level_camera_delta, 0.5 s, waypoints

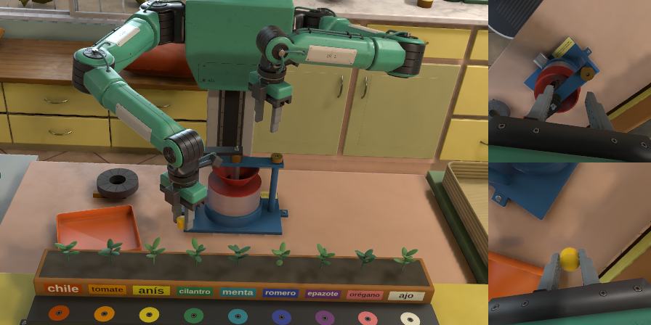R -88 911 1090, 0 100 1, 75 0 -66, 28. L 104 732 1277, 0 100 1, 62 1 -79, 50. Base. Camera 1791, 4 56 83, 100 -6 0

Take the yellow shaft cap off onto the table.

R500582500499519500472 L425502483499543500500 B500500500
